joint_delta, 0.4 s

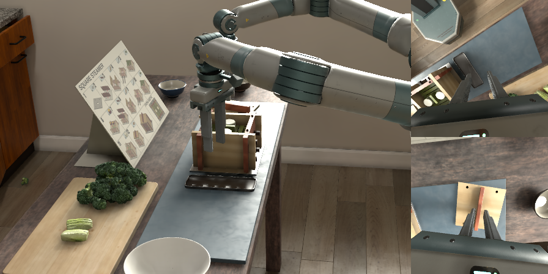R joints 104 41 -109 77 -77 83 47, 709 -338 74, 0 0 -100, -23 -97 0, 24. L joints 118 35 -113 91 113 -84 27, 646 224 177, 0 0 -100, 39 92 0, 46. Torso joints 629. Base. Camera 303 1793 976, 20 -88 -44, -98 -20 -5

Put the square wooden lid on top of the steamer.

R499500500501499498501500 L517549475500498494640500 B500500500
